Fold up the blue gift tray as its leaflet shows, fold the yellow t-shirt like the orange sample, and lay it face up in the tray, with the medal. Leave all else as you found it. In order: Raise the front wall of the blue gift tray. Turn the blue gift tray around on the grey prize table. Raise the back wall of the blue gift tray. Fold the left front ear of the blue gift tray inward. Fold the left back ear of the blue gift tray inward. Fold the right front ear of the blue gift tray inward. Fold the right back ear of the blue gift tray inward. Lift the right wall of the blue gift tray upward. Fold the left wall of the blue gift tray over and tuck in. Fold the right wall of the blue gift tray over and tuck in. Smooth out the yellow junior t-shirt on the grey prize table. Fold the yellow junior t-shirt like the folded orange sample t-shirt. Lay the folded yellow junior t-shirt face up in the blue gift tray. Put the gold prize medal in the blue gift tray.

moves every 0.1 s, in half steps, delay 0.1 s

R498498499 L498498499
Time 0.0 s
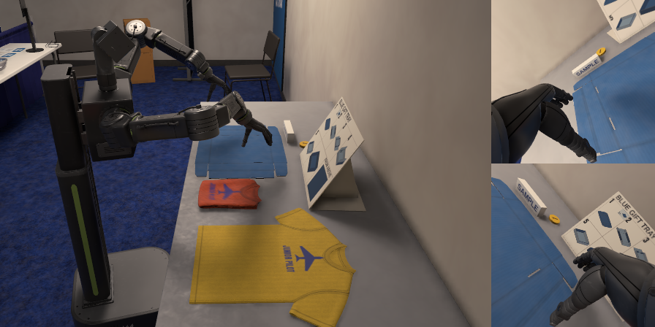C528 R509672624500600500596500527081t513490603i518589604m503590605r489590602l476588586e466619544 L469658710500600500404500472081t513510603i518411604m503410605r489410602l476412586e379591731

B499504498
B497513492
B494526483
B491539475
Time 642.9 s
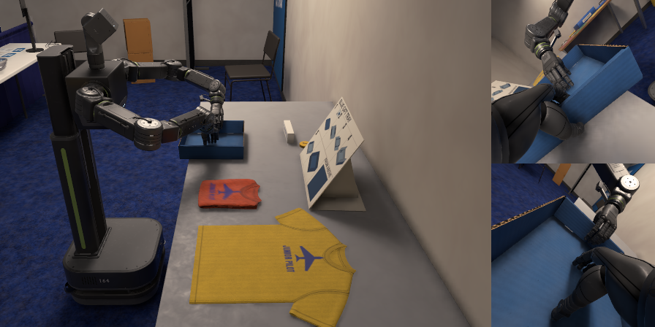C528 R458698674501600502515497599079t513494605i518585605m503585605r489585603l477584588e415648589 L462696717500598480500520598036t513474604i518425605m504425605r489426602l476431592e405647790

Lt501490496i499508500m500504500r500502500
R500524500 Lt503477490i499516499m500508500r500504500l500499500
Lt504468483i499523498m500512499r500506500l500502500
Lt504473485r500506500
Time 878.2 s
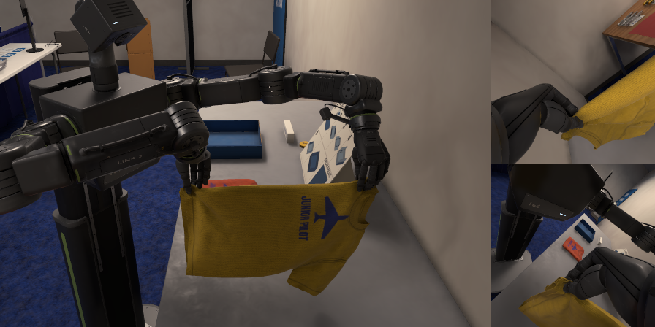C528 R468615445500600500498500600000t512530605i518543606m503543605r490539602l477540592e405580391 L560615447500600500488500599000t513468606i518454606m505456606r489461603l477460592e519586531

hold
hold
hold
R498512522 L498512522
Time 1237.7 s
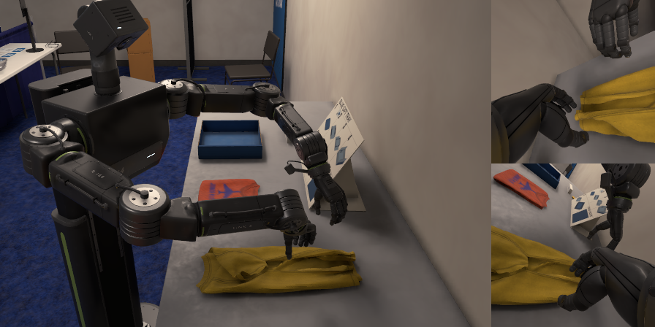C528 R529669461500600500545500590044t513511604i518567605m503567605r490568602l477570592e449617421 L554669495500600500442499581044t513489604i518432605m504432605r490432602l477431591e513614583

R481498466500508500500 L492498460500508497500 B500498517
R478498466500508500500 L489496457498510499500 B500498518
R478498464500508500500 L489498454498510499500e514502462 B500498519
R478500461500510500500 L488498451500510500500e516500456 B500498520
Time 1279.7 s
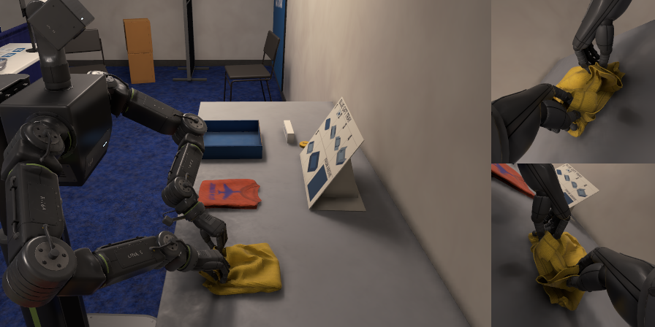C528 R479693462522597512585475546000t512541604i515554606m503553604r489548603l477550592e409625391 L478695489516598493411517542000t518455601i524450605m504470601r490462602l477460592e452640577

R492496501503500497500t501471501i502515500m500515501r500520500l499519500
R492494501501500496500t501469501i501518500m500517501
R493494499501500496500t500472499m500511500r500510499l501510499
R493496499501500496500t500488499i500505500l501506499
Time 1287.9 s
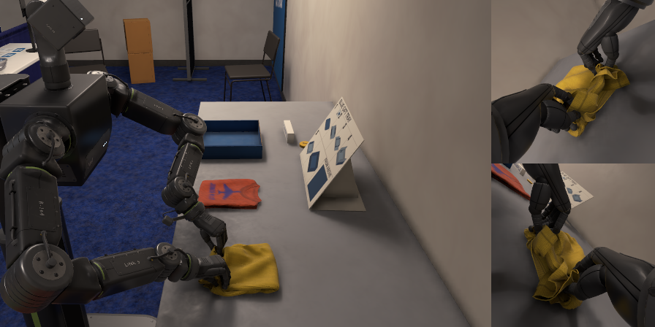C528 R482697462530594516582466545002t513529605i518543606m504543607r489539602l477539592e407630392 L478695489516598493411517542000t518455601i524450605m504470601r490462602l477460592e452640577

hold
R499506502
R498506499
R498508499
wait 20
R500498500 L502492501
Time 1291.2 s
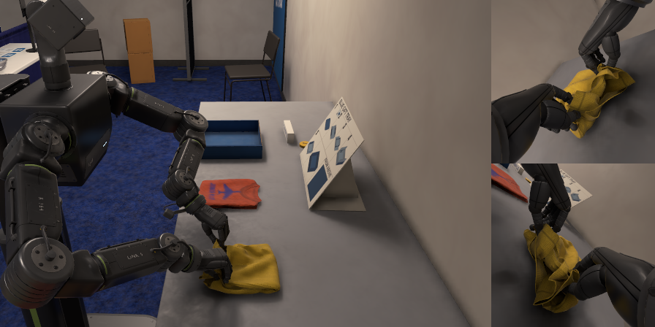C528 R483691461527595514584469545001t513529605i518543606m504543606r489539602l477539592e409626391 L480688489517598492411519542000t518455601i524450605m504470601r490462602l477460592e453637578

R502472501497500503500 L505476504498500499500
R502472501497500503500 L505476504
R502474501 L503478503500500497500
R502482501 L502486501
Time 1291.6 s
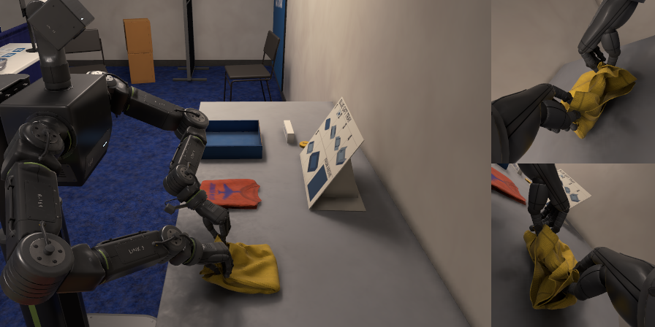C528 R484685461525596513585472545001t513529605i518543606m504543606r489539602l477539592e410622390 L481684489518598491412520542000t518455601i524450605m504470601r490462602l477460592e454635579

R500490503499500502500
hold
R497498503
hold
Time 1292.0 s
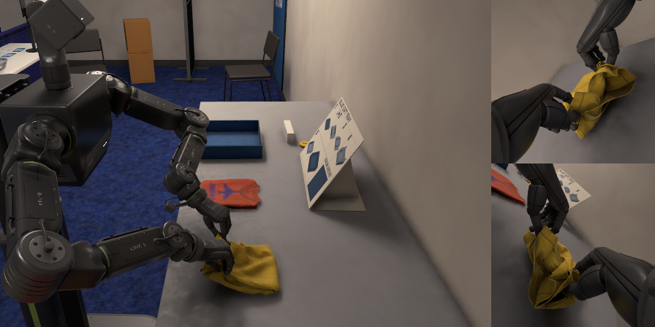C528 R484684461524596513585473545001t513529605i518543606m504543606r489539602l477539592e410621390 L481683489519598491412521542000t518455601i524450605m504470601r490462602l477460592e454635579

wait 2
R506486502499500502500 L506486502499500502500e507484501
R514472502498500506500 L516472503
R522460502496500507500 L522462502500500503500
R523458504495500509500 L523460504
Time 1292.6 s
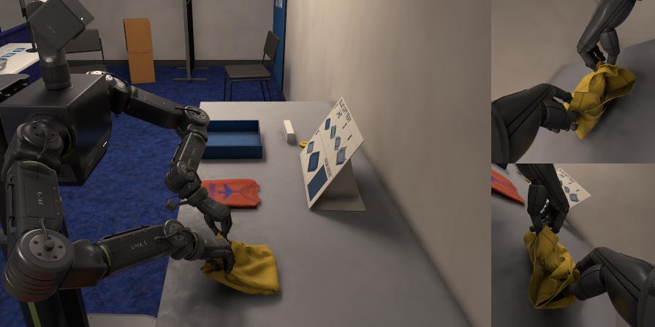C528 R485682461522597512585475545001t513529605i518543606m504543606r489539602l477539592e412619390 L483681489518598491412520542000t518455601i524450605m504470601r490462602l477460592e455632579

R523458504495500509500 L523460504502502504500
R522458502495498509500 L523460504
R522460502495498509500e528472507 L524460502502500504500
R523460504495500506500e529472509 L524462502502500504500
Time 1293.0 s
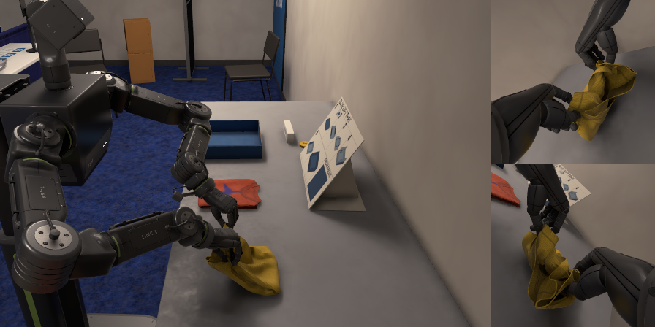C528 R489676461517598510586480546001t513529605i518543606m504543606r489539602l477539592e415616391 L487675489516598492412518543000t518455601i524450605m504470601r490462602l477460592e456629579

R526462503495500506500e531478513 L527464502503500505500
R529462503495500506500e529478511 L529464503502500507500
R529464503496500507500e530482514 L529464503504500508500
R529464503496500507500 L527464502504500508500
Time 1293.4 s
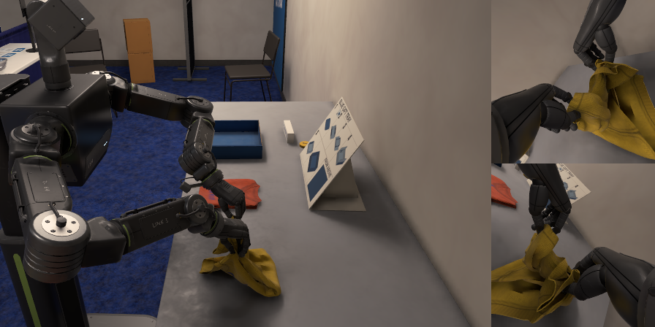C528 R494669462513599507587486547001t514529605i518543606m504543606r489539602l477539592e421611393 L492668489512599494411514543000t518455601i524450605m504470601r490462602l477460592e459623578

R529462503496500507500 L527462502504500508500
R527462505496500507500 L527462502504500508500
R526462503494500508500 L527462502504500508500
R524460502494500508500 L524462502505500507500
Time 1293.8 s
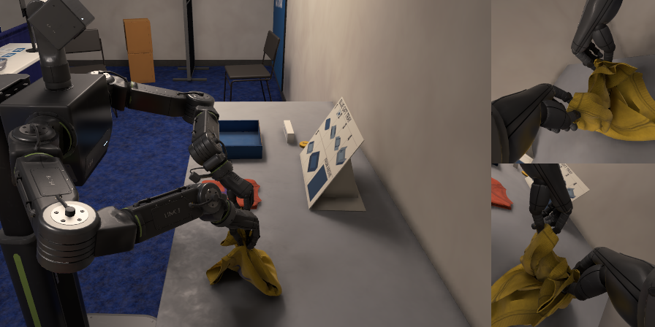C528 R499663462508600505588490547001t514529605i518543606m504543606r489539602l477539592e424608394 L496663489507600496410509543000t518455601i524450605m504470601r490462602l477460592e460619577

R523460504494500508500 L523460501505500507500e509468486
R523458504496500507500 L522458502504500508500e509464486
R520458504496500507500 L520458501502500507500e508458491
R516458503496500507500 L516458503502500507500e508450491
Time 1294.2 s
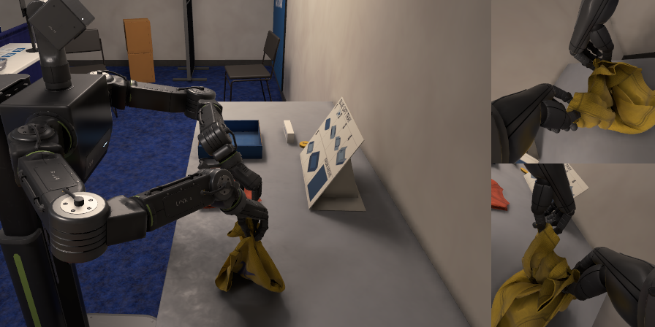C528 R503657462503600502588496547001t514529605i518543606m504543606r489539602l477539592e428605397 L501656489503600499410503544000t518455601i524450605m504470601r490462602l477460592e461614575

R512456502 L510456503e506450492
R504454501 L503454503e505448494
R499452502 L499454502e503452497
R496452502e503484500 L499454502e501458498
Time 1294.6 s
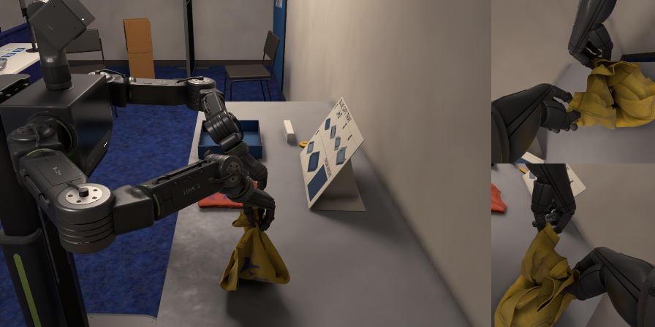C528 R506649462500600501588500547001t514529605i518543606m504543606r489539602l477539592e431601398 L503648490500600500410500544000t518455601i524450605m504470601r490462602l477460592e463603574

R495452503e502480501 L496452502e500464497
R492456504e502482501 L493454502e498460499
R487456503 L487456503e497454500
R483456502 L485456503e496454502
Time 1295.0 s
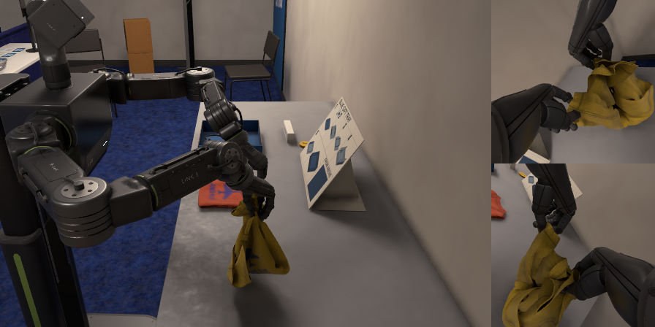C528 R505641462500600500588500547001t514529605i518543606m504543606r489539602l477539592e430598398 L503640489500600499410500544000t518455601i524450605m504470601r490462602l477460592e462595574

R482456500 L480456502e496456499
R480458502 L480458502e493454502
R486470501 L485472503e494464501
L492484504
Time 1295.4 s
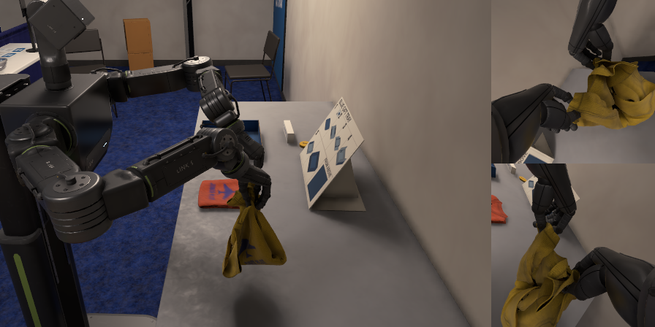C528 R503634462500600500588500547001t514529605i518543606m504543606r489539602l477539592e429596397 L500634489500600500410500544000t518455601i524450605m504470601r490462602l477460592e462589575

hold
hold
hold
R497498503
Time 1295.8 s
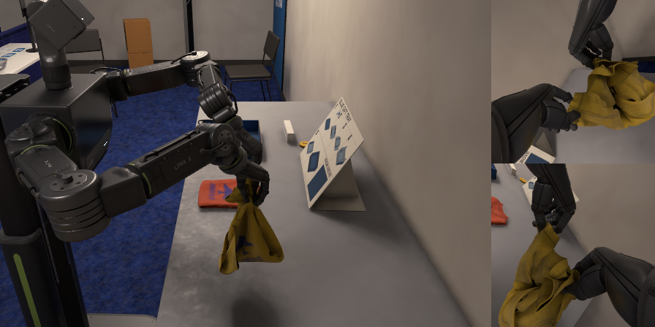C528 R502633462500600500588500547001t514529605i518543606m504543606r489539602l477539592e428595397 L500632490500600500410500544000t518455601i524450605m504470601r490462602l477460592e461587575

hold
hold
hold
hold
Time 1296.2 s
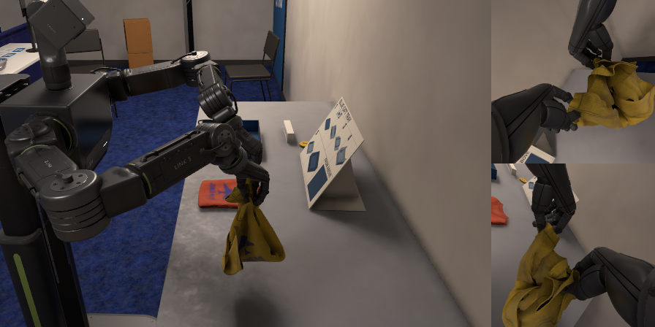C528 R502633462500600500588500547001t514529605i518543606m504543606r489539602l477539592e428595397 L500632490500600500410500544000t518455601i524450605m504470601r490462602l477460592e461587575

hold
hold
hold
hold
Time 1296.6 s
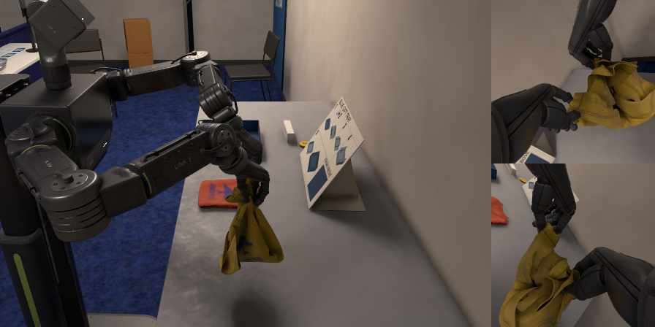C528 R502633462500600500588500547001t514529605i518543606m504543606r489539602l477539592e428595397 L500632490500600500410500544000t518455601i524450605m504470601r490462602l477460592e461587575

hold
hold
hold
hold
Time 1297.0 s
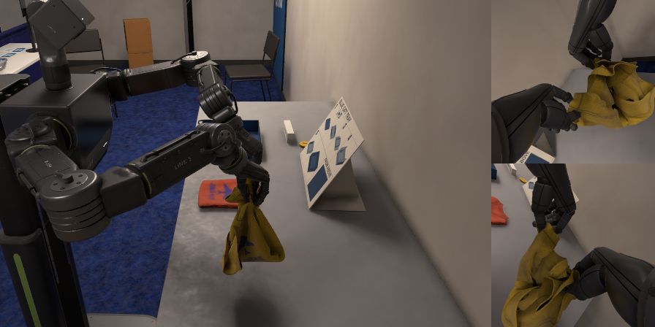C528 R502633462500600500588500547001t514529605i518543606m504543606r489539602l477539592e428595397 L500632490500600500410500544000t518455601i524450605m504470601r490462602l477460592e461587575

hold
hold
hold
hold
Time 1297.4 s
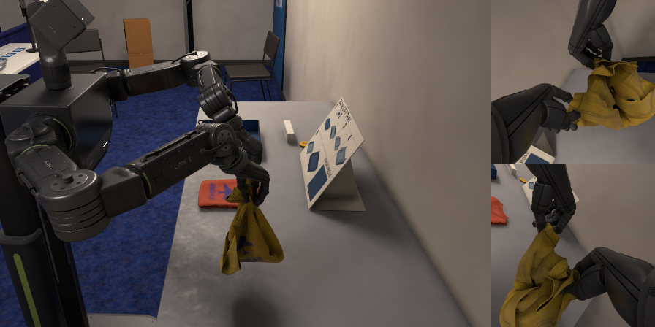C528 R502633462500600500588500547001t514529605i518543606m504543606r489539602l477539592e428595397 L500632490500600500410500544000t518455601i524450605m504470601r490462602l477460592e461587575

hold
hold
hold
R497494503 L499496502
R497482503e503486503 L499482502e501486498
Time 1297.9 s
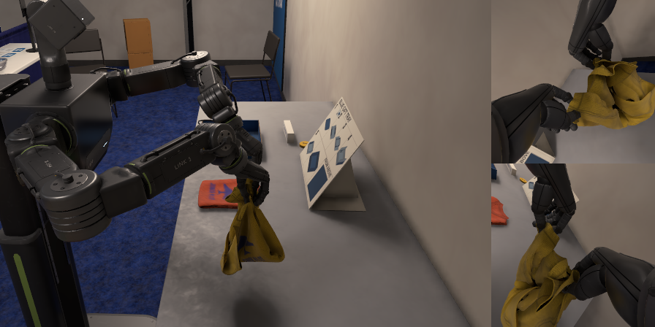C528 R502633462500600500588500547001t514529605i518543606m504543606r489539602l477539592e428595397 L500632490500600500410500544000t518455601i524450605m504470601r490462602l477460592e461587575

R497464503e503468503 L497464503e501468498
R497448503e503452503 L497448503e501452498
R496442502e503444503 L496444502e501446498
R496446502e503446503 L496446502e500448497
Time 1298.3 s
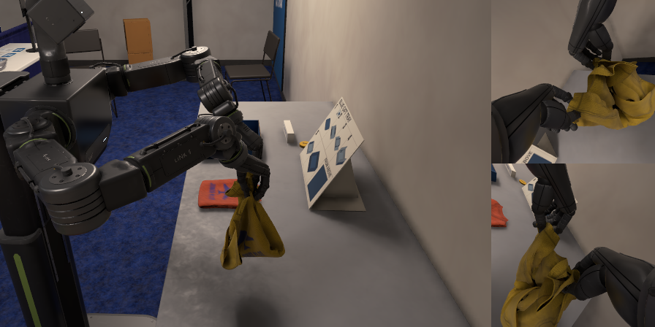C528 R502628462500600501588500547001t514529605i518543606m504543606r489539602l477539592e428591397 L500627490500600500410500544000t518455601i524450605m504470601r490462602l477460592e461582575

R499460502e503458503 L497460503e501460498
R499478502 L497478503
hold
hold
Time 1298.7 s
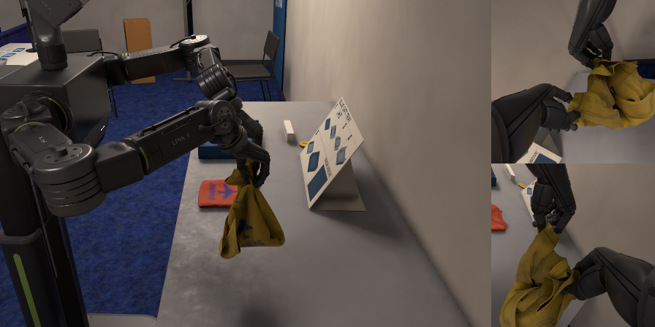C528 R502620462500600500588500547001t514529605i518543606m504543606r489539602l477539592e428583397 L500620490500600500410500544000t518455601i524450605m504470601r490462602l477460592e461574575

hold
hold
hold
hold
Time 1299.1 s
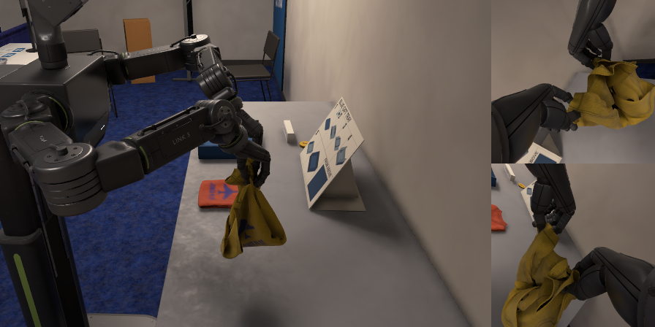C528 R502620462500600500588500547001t514529605i518543606m504543606r489539602l477539592e428583397 L500620490500600500410500544000t518455601i524450605m504470601r490462602l477460592e461574575

hold
hold
hold
B499504500
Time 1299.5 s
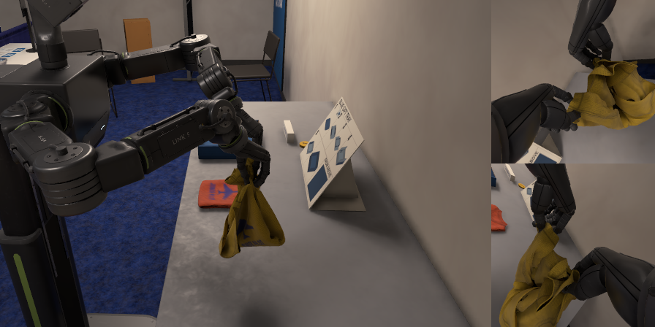C528 R502620462500600500588500547001t514529605i518543606m504543606r489539602l477539592e428583397 L500620490500600500410500544000t518455601i524450605m504470601r490462602l477460592e461574575

B499511500
B498518501
B497524501
B496531501
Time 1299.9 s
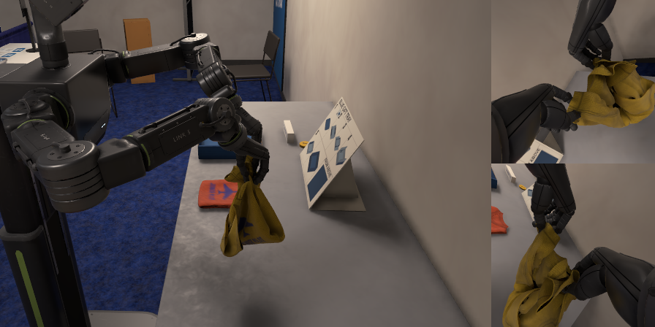C528 R502620469500600501588500548001t514529605i518543606m504543606r489539602l477539592e428583404 L499620496500600500410500544000t518455601i524450605m504470601r490462602l477460592e460574582

B495537501
B494542502
B494547502
B494553502
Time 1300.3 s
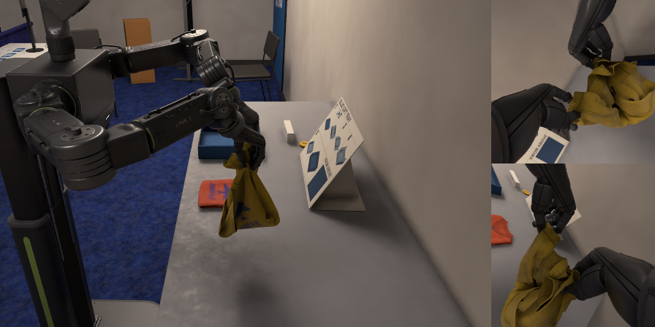C528 R500620484500600501588500548001t514529605i518543606m504543606r489539602l477539592e427583417 L497620512500600500410500543000t518455601i524450605m504470601r490462602l477460592e459574595

L499498504 B493558502
B492562503
B491565503
B491568503
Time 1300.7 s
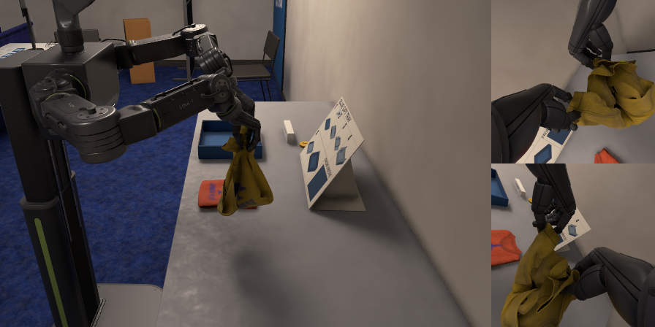C528 R498620511500600500587500549001t514529605i518543606m504543606r489539602l477539592e426583442 L495620539499600500409500543000t518455601i524450605m504470601r490462602l477460592e456574620

B491570503
B491572503
B490573503
B490573503
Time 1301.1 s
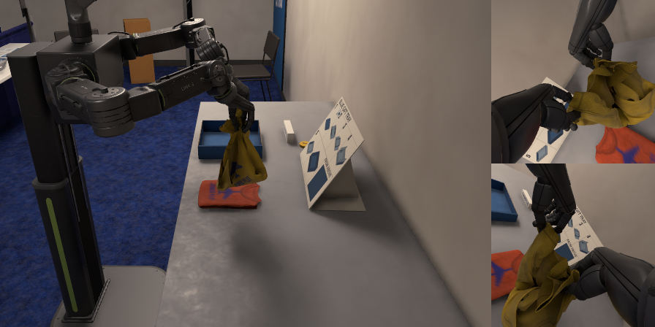C528 R495620546500600501587500549001t514529605i518543606m504543606r489539602l477539592e422583480 L491620574500600500409500542000t518455601i524450605m504470601r490462602l477460592e451574658

B491573503
B491573503
B491571503
B491569503
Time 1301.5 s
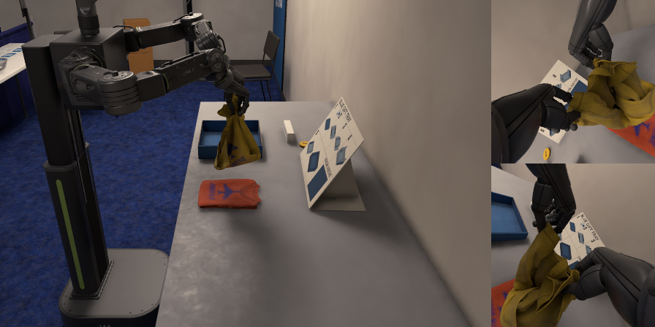C528 R491620575500600500587500550001t514529605i518543606m504543606r489539602l477539592e420583504 L488620603500600500409500541000t518455601i524450605m504470601r490462602l477460592e448574682

B491566502
B492563502
B493559502
B493555502
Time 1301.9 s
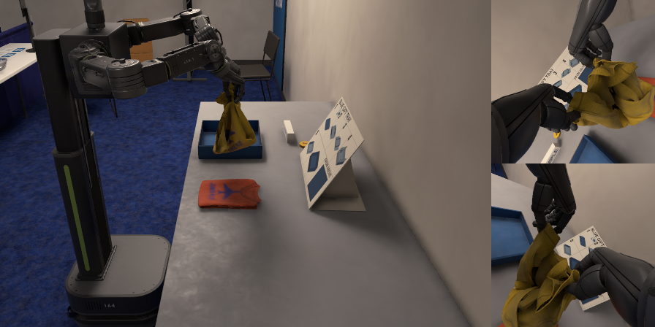C528 R488620607500600500586500551001t514529605i518543606m504543606r489539602l477539592e417583539 L484619635500600499408500540000t518455601i524450605m504470601r490462602l477460592e443574718

B493550502
B494545502
B495539502
B496533502
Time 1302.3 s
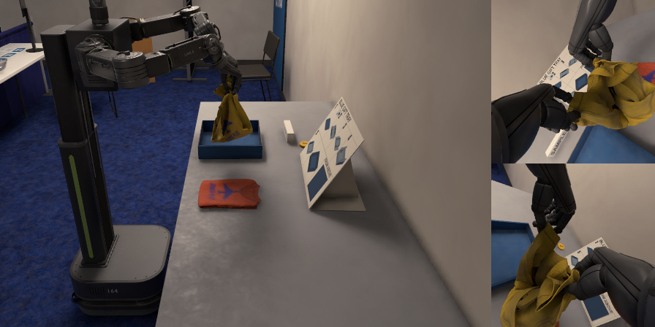C528 R485620626500600500586500551001t514529605i518543606m504543606r489539602l477539592e415583555 L482620653500600499408500540000t518455601i524450605m504470601r490462602l477460592e440574734

B497527501
B497521501
B498514500
B499507500
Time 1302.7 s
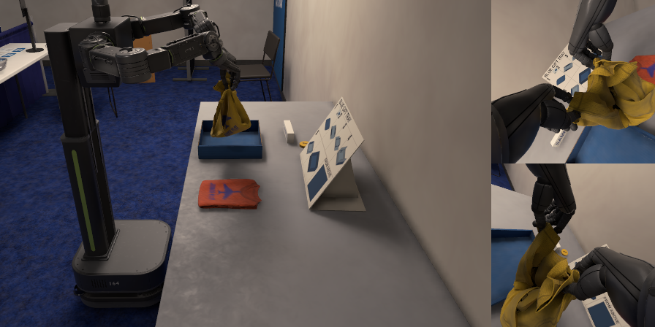C528 R484620637500600500586500551001t514529605i518543606m504543606r489539602l477539592e414583568 L480620665500600499408500539000t518455601i524450605m504470601r490462602l477460592e438574747

hold
hold
hold
hold
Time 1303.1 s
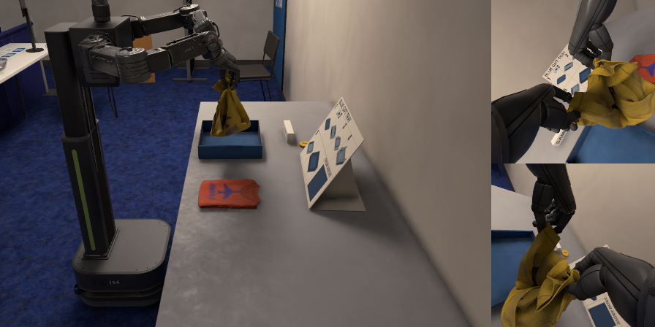C528 R484620637500600501586500551001t514529605i518543606m504543606r489539602l477539592e413583570 L480620665500600500408500539000t518455601i524450605m504470601r490462602l477460592e438574748

hold
hold
hold
hold
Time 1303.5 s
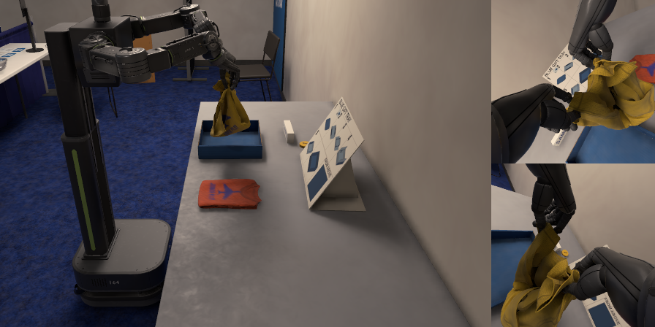C528 R484620638500600500586500551001t514529605i518543606m504543606r489539602l477539592e413583569 L480620665500600499408500539000t518455601i524450605m504470601r490462602l477460592e438574748

hold
hold
hold
hold
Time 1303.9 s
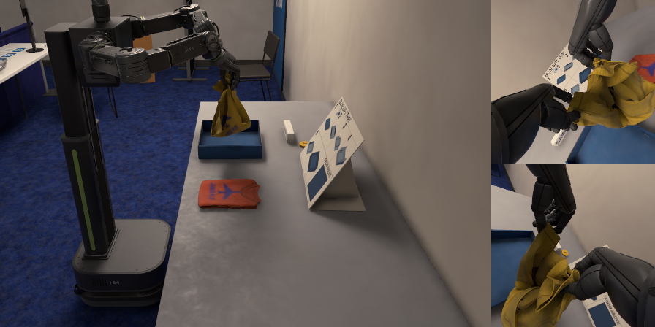C528 R484620637500600500586500551001t514529605i518543606m504543606r489539602l477539592e413583569 L480620665500600500408500539000t518455601i524450605m504470601r490462602l477460592e438574748

hold
hold
hold
hold
